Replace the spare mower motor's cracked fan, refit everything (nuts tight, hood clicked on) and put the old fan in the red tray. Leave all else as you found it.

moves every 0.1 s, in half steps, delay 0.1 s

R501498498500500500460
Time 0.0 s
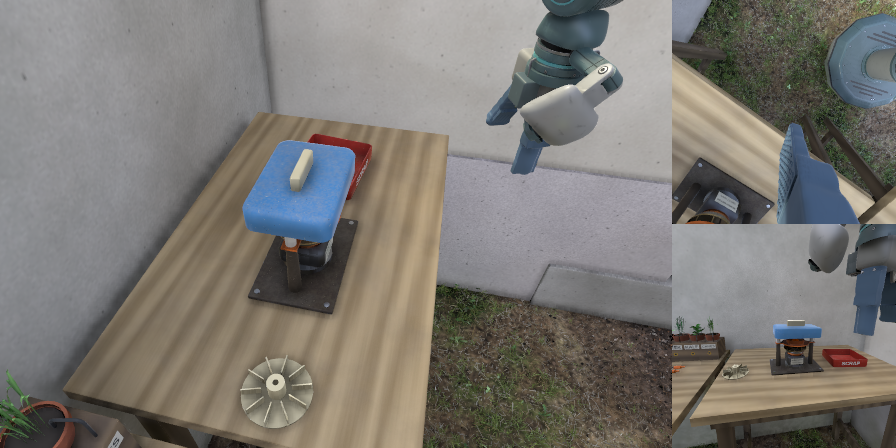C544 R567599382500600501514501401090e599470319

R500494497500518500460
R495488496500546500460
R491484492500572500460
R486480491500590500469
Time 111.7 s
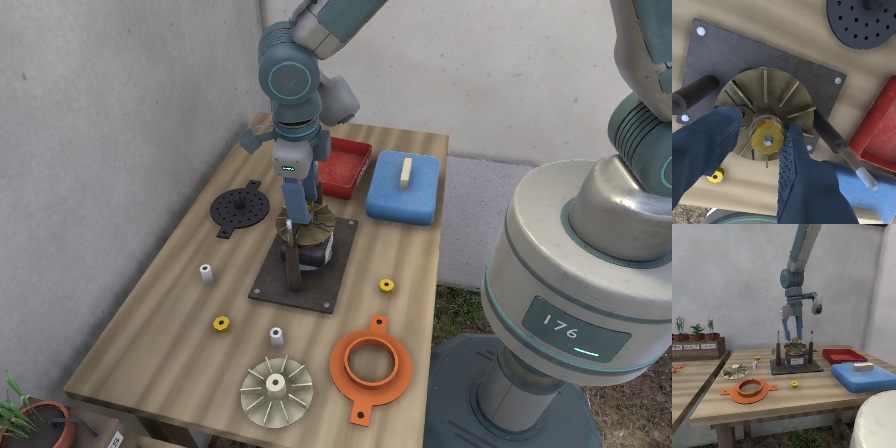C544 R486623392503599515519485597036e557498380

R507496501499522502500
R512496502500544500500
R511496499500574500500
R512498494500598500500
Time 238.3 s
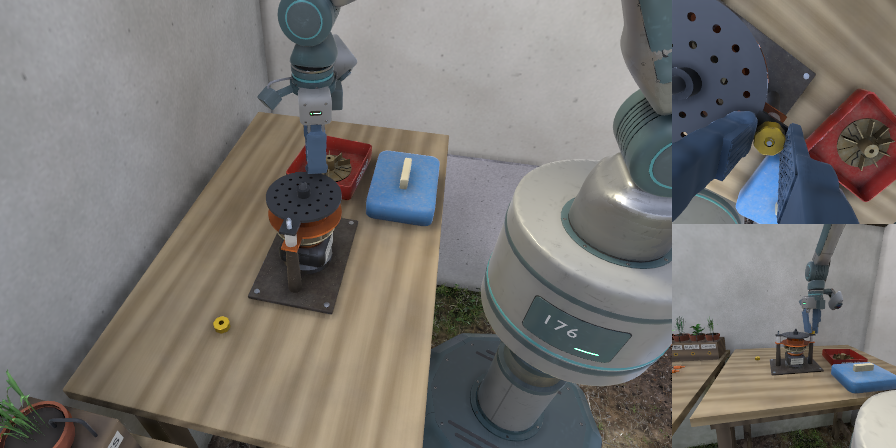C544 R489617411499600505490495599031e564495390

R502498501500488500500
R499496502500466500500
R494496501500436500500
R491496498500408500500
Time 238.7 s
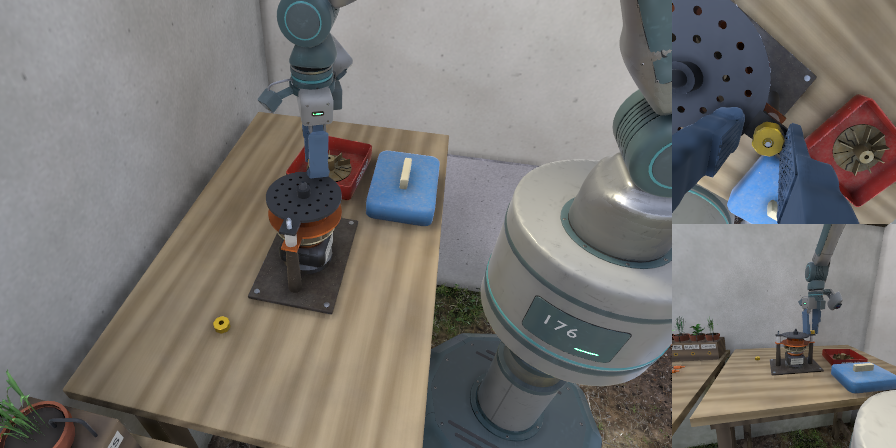C544 R489617411499600505479495598035e564495390

R489498494499390502500
R492498491499384502500
R494496488499382502500
R497496485499382502500
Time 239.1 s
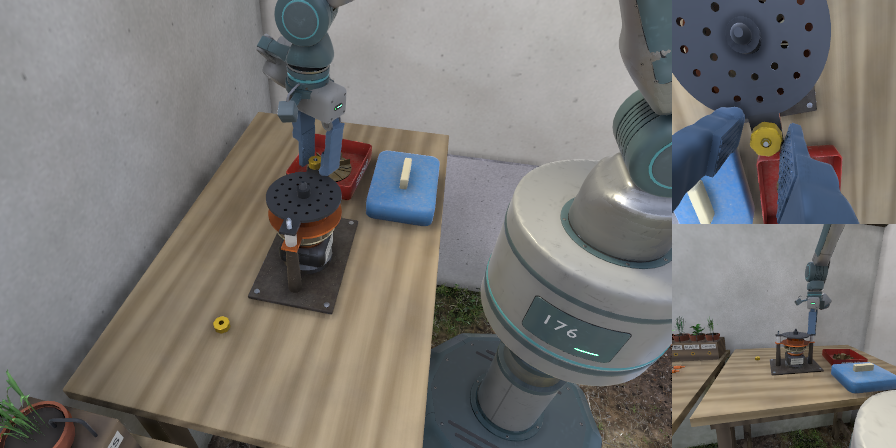C544 R487617410496600503417495555035e564495390

R501496486499382502500
R504498485499384502500
R507498488499384502500
R510498488500382500500
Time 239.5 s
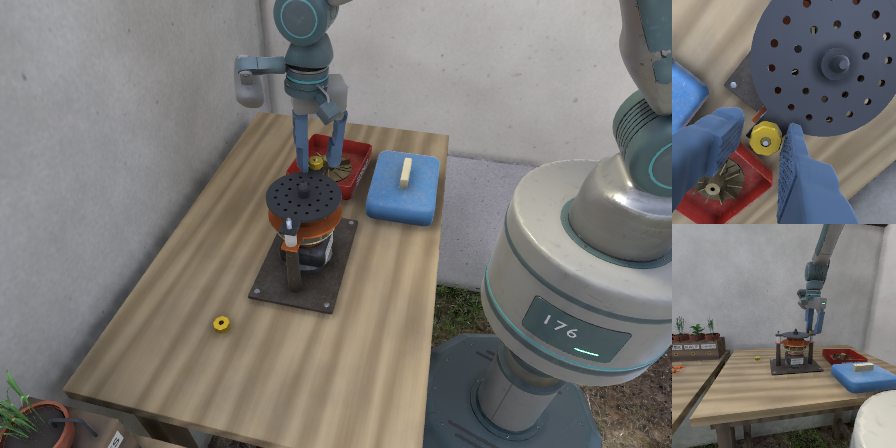C544 R486617406495600499405495470035e564495389

R513496490500382500500
R516496493499384502500
R518496497497384500500
R518498499498382499500
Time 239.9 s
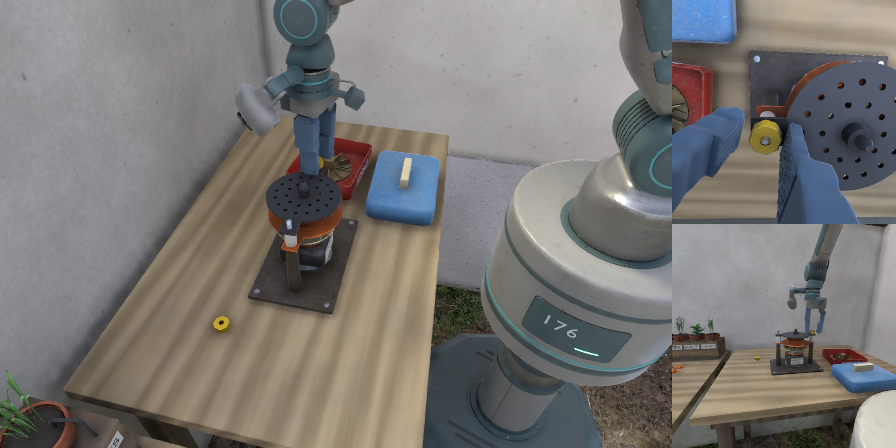C544 R488617404498600496453496412035e564495389

R517498501500382500500
R517498504500384500500
R517496508499384502500
R514498511499382502500
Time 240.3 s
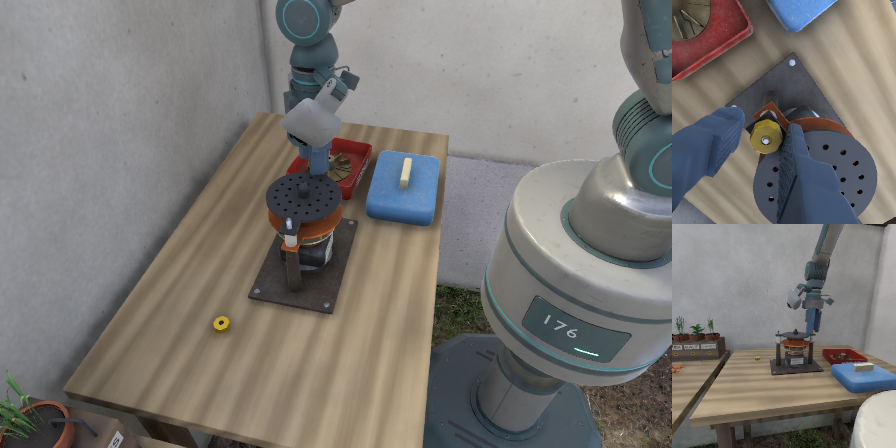C544 R491616404502600496549496413035e565495389

R511498514500382500500
R509498515500384500500
R505498517500384500500
R502498517500384500500
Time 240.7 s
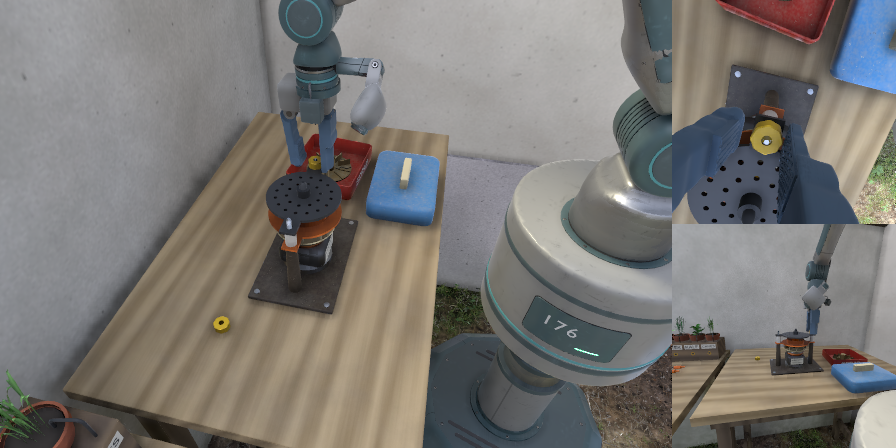C544 R493616407504600499598496483035e565494389

R499498514500384500500
R494496513502382501500
R492496509502398501500
R495498503500424500500
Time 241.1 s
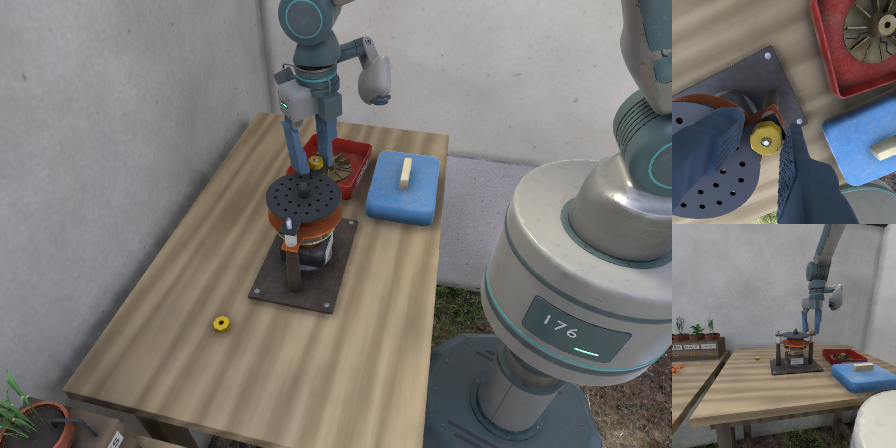C544 R492616410503600503575496565035e565495390

R497498500500454500500
R497496500500480500500
R500496500
hold
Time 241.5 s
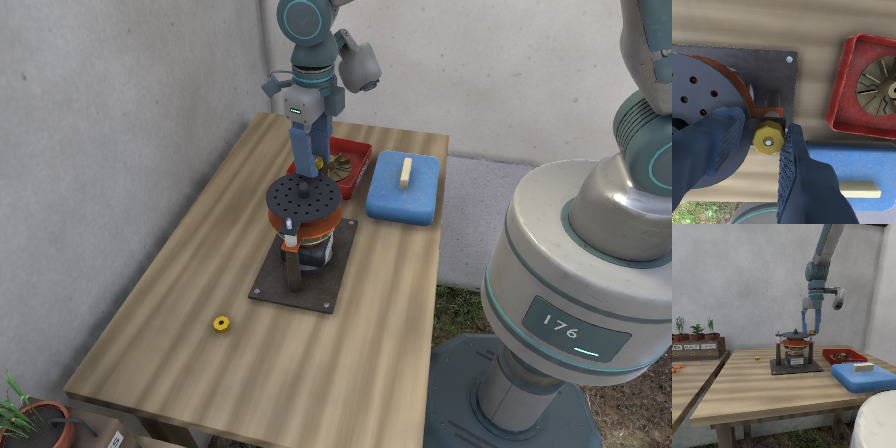C544 R491616410503600504544495589035e564495390

hold
R503498500499502502465
hold
hold
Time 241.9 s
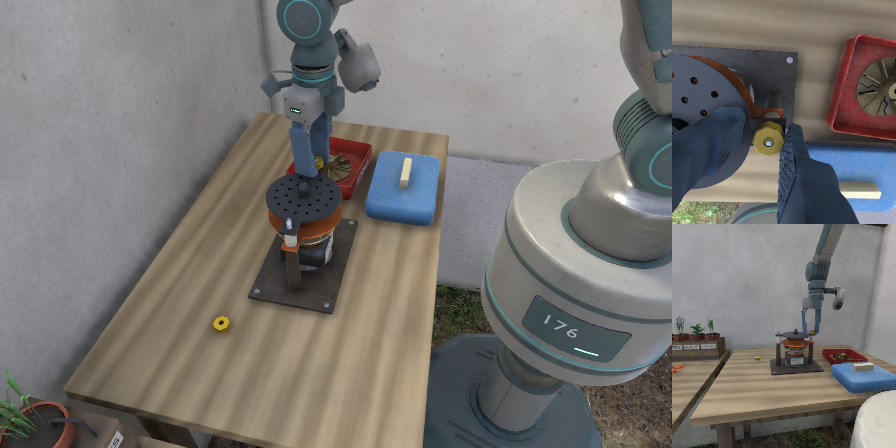C544 R491616410502600504545496589029e564495390

hold
hold
hold
R503498500500516500500
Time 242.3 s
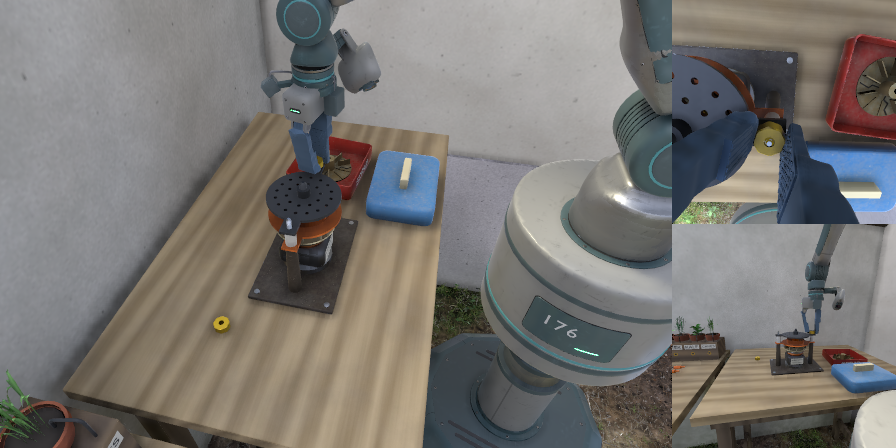C544 R491616410502600504545496589024e564495390

R507498498500542500500
R509498495500572500500
R509498492500596500500
R509498489500610500500
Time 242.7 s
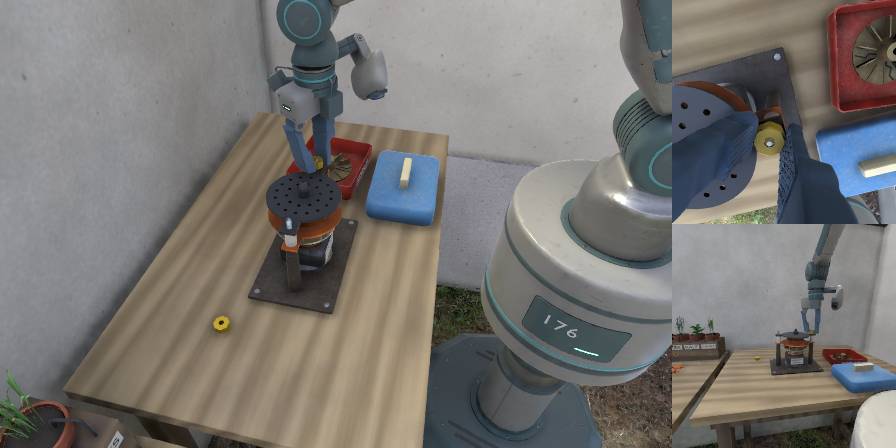C544 R492616410503600503576496564024e564495390

R507498488500614500500
R504498488500614500500
R502498488500614500500
R499498489501614498500
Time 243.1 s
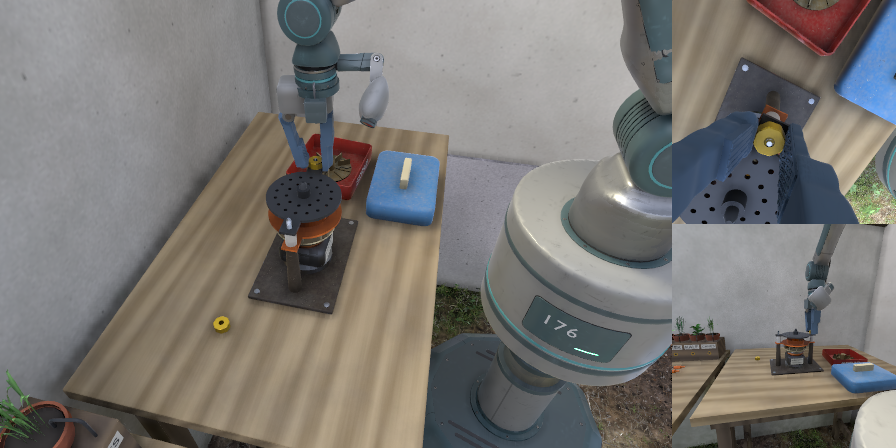C544 R493617407504600500600496495024e565495390

R496498489501614498500
R493498489500614500500
R492498491499614502500
R489498494500614500500
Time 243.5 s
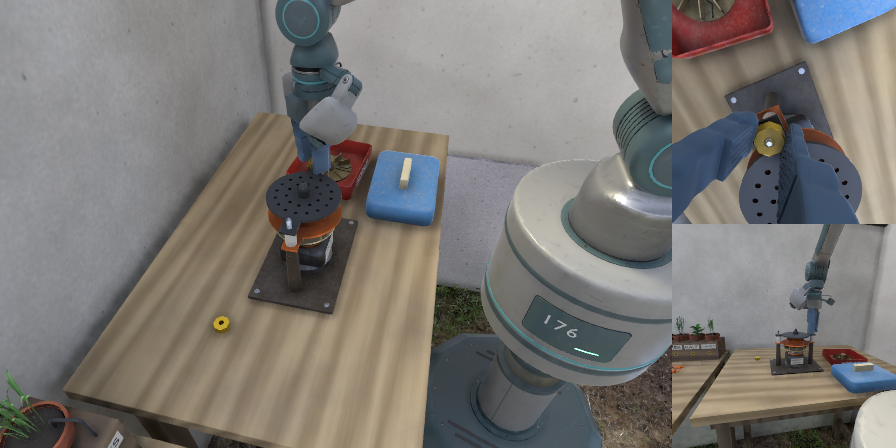C544 R491617405503600497552496415024e564495389

R490498497500614500500
R490498500500614500500
R490498502502616501500
R491498505502616501500
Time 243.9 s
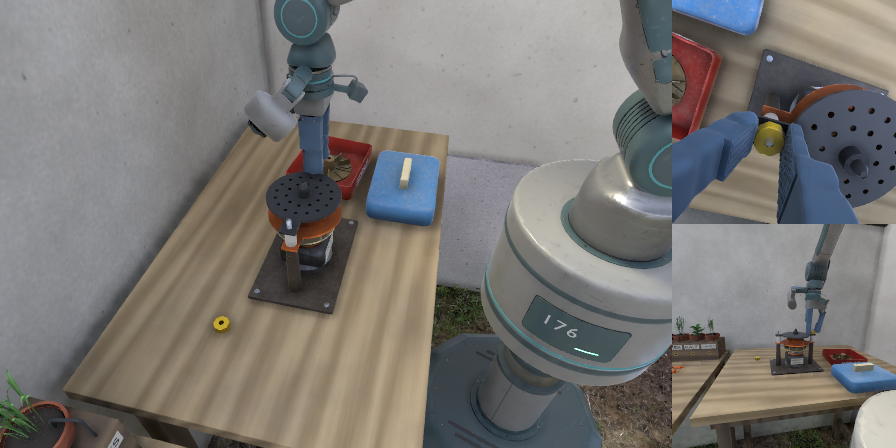C544 R489617405499600496468496405024e564495389

R492498507502614501500
R492498509502614501500
R496498512501614498500
R498498512501614498500
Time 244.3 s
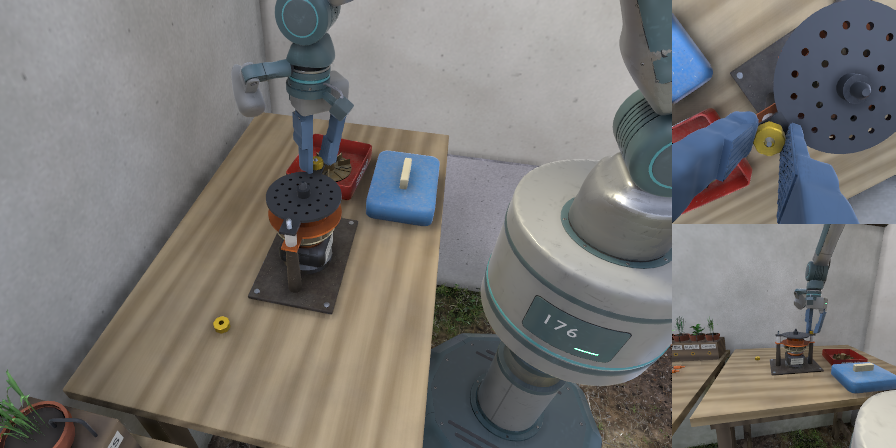C544 R487617406496600498407495463024e564495390

R500498513501616498500
R503498513501616498500
R507498511501614498500
R510498510501614498500
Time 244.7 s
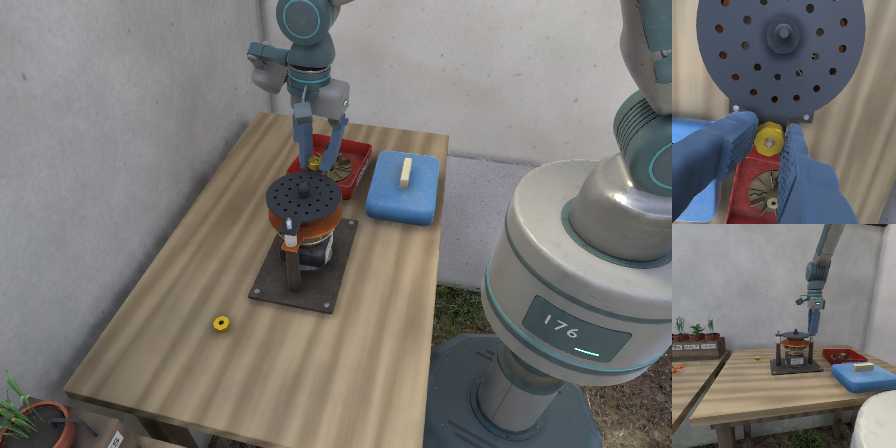C544 R487617409495600501407495537024e564495390

R511498509501616498500
R512498507501604498500
R510498503501586498500
R509498502501558498500
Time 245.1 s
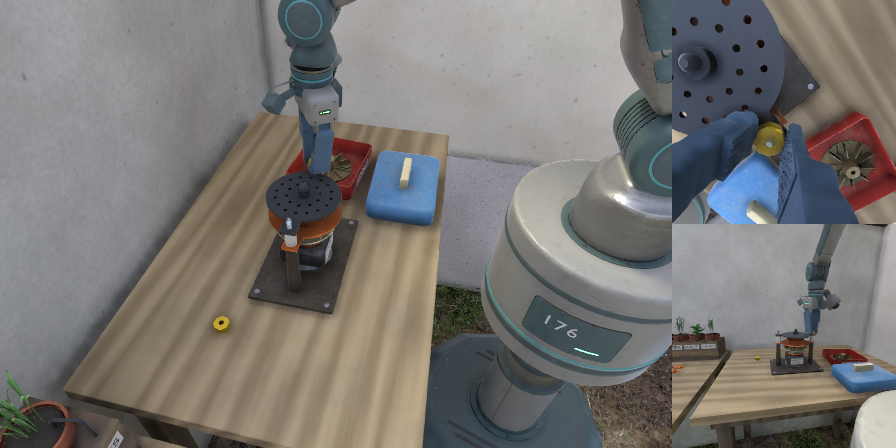C544 R489617411498600504473495596024e564495390

R504498501501526498500
hold
hold
R502498501500500500510
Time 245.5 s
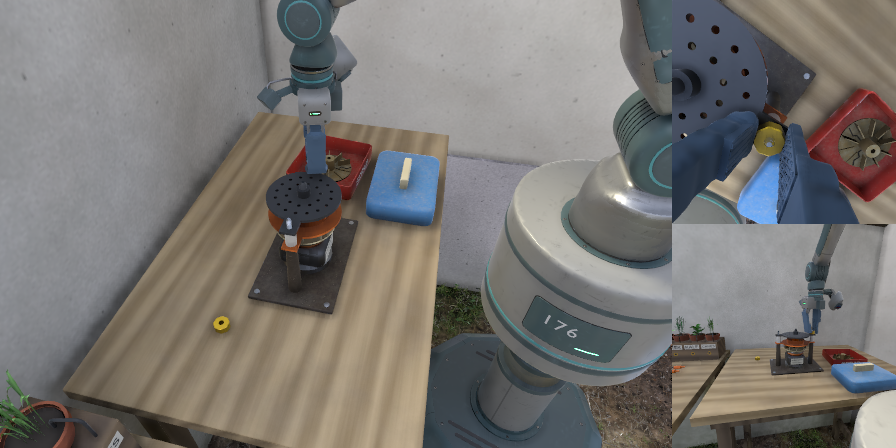C544 R489617411499600504491495600024e564495390

hold
hold
R503496500
R503496500500496500500
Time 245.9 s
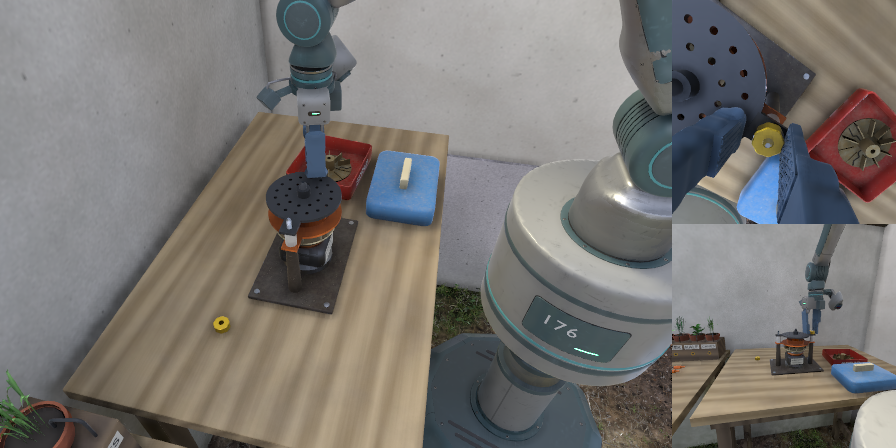C544 R489617411499600504491496600034e564495390

R502496501500476500500
R496496502500452500500
R492496501500422500500
R491498495499396502500
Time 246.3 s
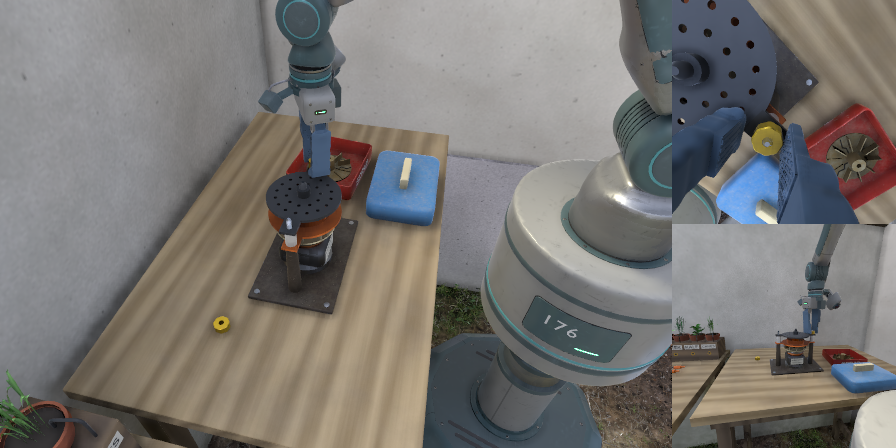C544 R489617411499600504473495596034e564495390

R492498491499384502500
R493496489500382503500
R496496486500382503500
R500496484499382502500
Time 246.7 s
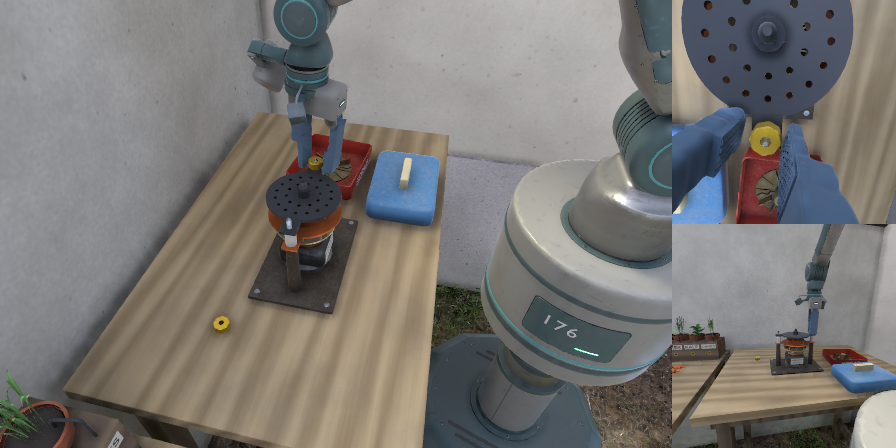C544 R486617409496600502411495545034e564495390

R503498484499382502500
R506498487499382502500
R510496488499382502500
R512496489499382502500
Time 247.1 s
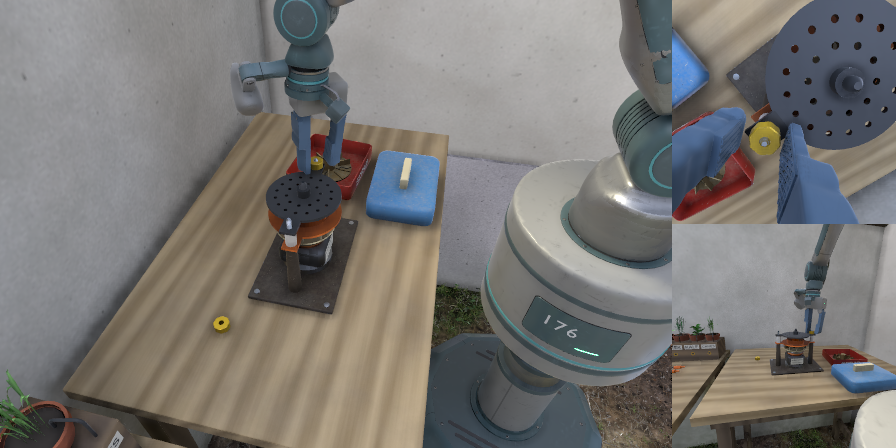C544 R486617406495600498409495459034e564495389

R515498491497382500500
R518498494497382500500
R517498498497382500500
R517496501499382502500
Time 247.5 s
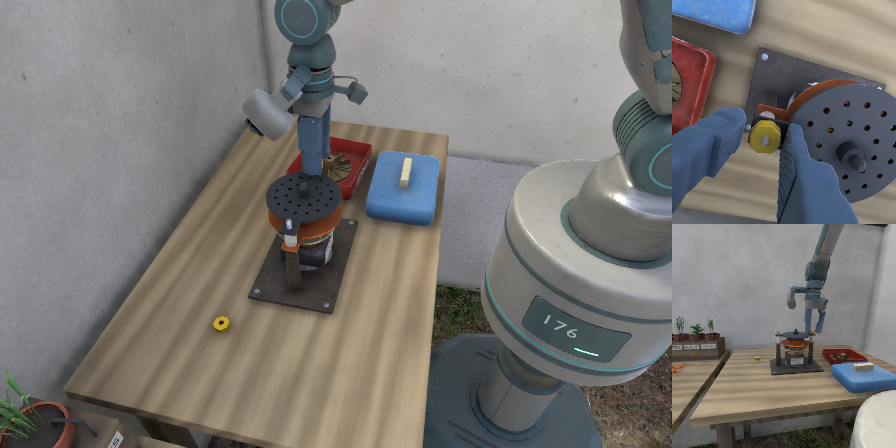C544 R489617404499600494486494401034e564495389

R519498505497382500500
R518496507498382499500
R515498510500382500500
R513498513500382500500
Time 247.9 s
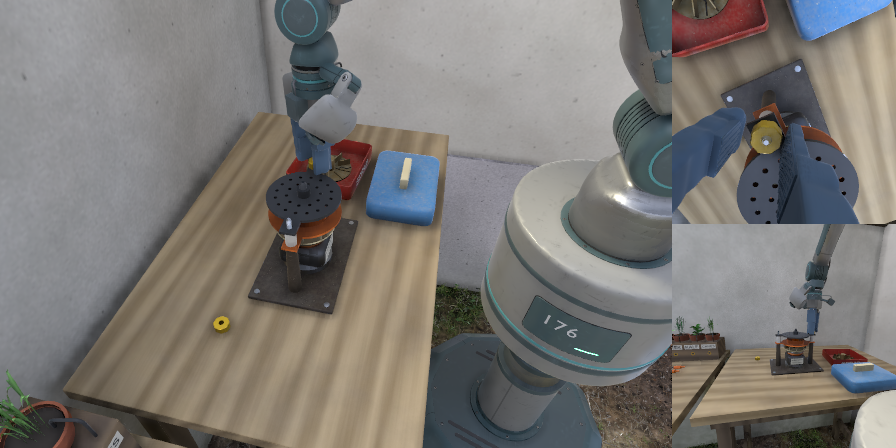C544 R492616404504600495560494420034e564495390

R510496516500382500500
R505496517498382499500
R502498517498384499500
R500498516500384500500
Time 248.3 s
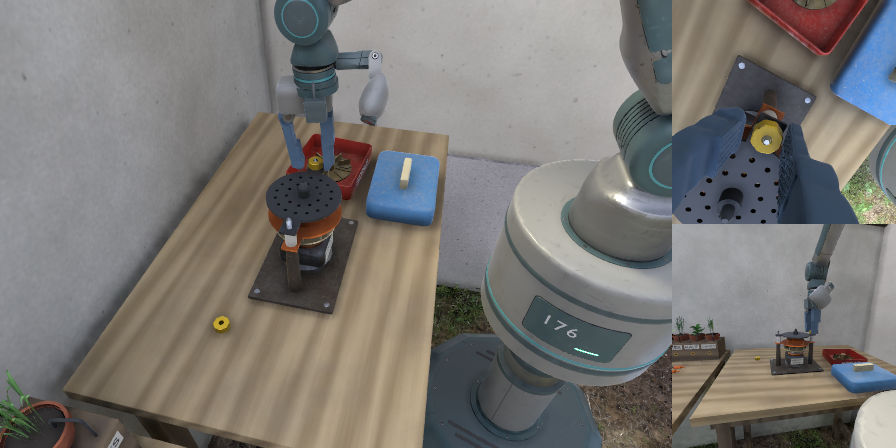C544 R493616408507600500599493508034e564495390

R497496513502382501500
R494496511502386501500
R492498507500410500500
R495498503500438500500
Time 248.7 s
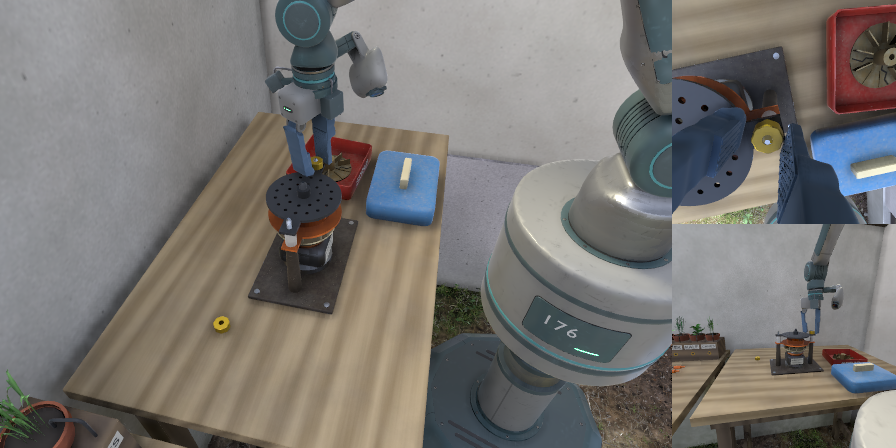C544 R492616410504600506560493580034e564495389

R497498500502468501500
R500498500502490501500
hold
hold
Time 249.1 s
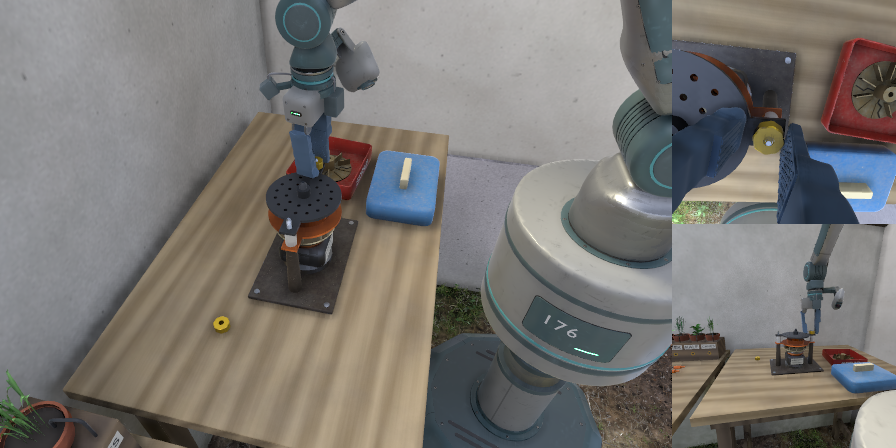C544 R491616411503600507541492591034e564495389

R503498500500500500466
hold
hold
hold
hold
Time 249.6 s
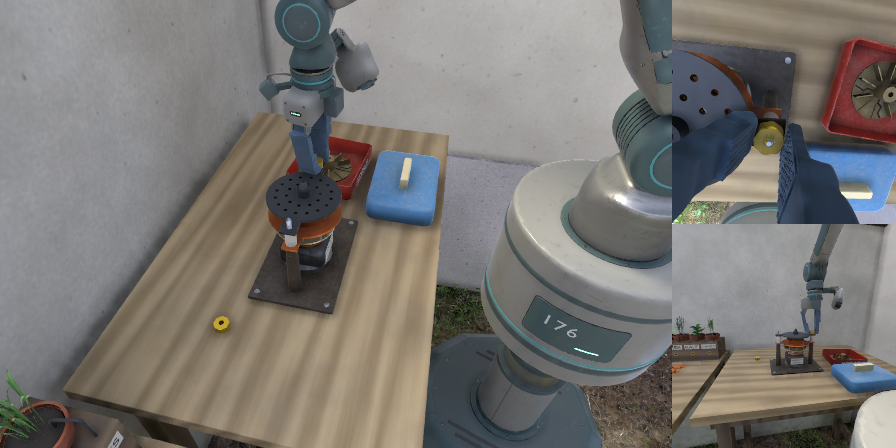C544 R491616411503600507541492591024e564495389

hold
R503496500499516502500
R507496498499544502500
R509496495499574502500
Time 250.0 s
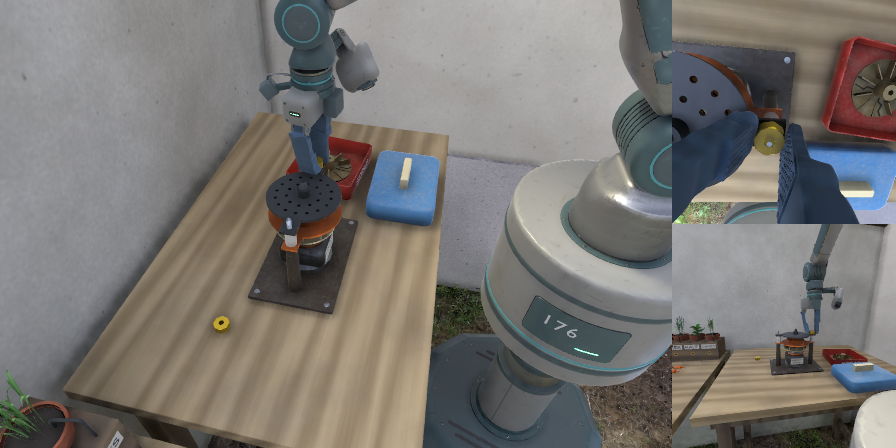C544 R491616410504600507545492589024e564495389

R509496492499596502500
R509496489500608500500
R507496488500614500500
R506496487500616500500
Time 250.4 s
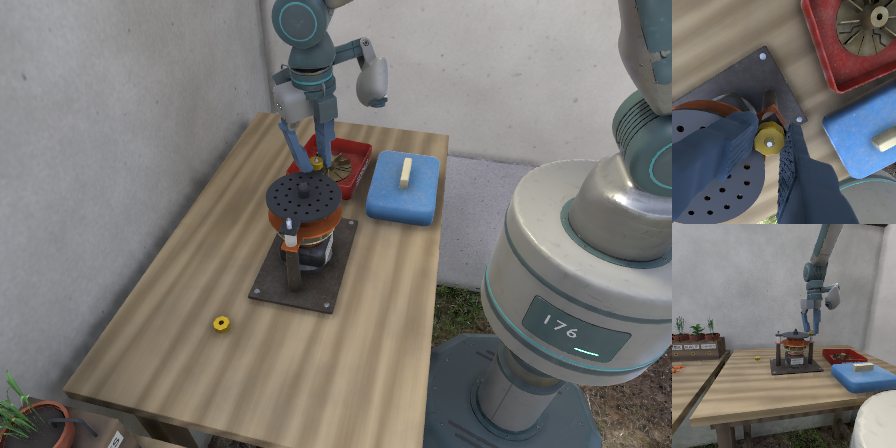C544 R493617409507600503591492541024e563495389

R503496487500614500500
R500496487500614500500
R497496487500614500500
R493496489500614500500
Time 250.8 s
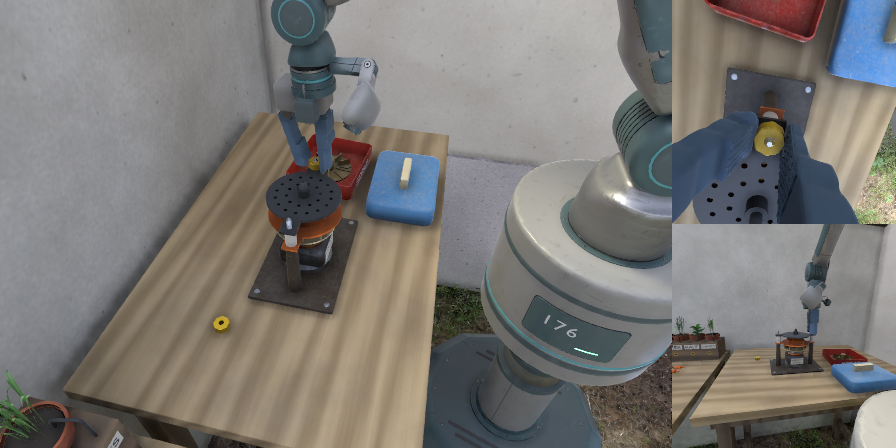C544 R493617406507600497590493457024e563495390

R492496491500614500500
R491496492500614500500
R488496496500614500500
R488496498500614500500
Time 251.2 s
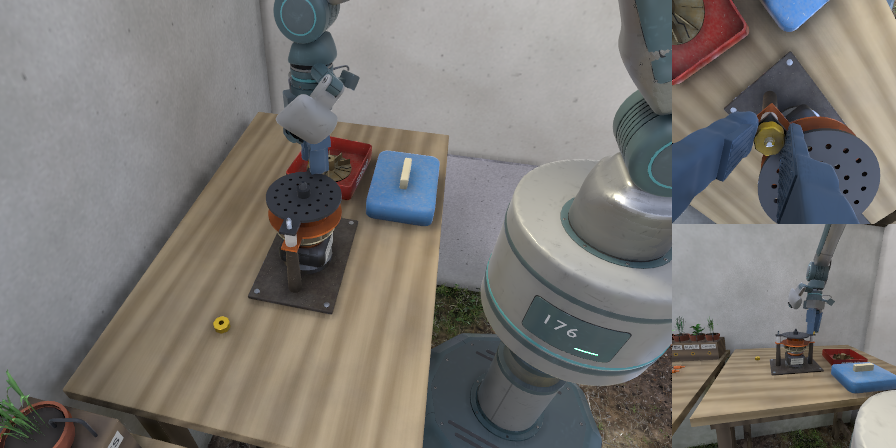C544 R491617405503600493535493407024e564495390

R489496501500614500500
R489496504500614500500
R492498507500614500500
R492498509501614498500
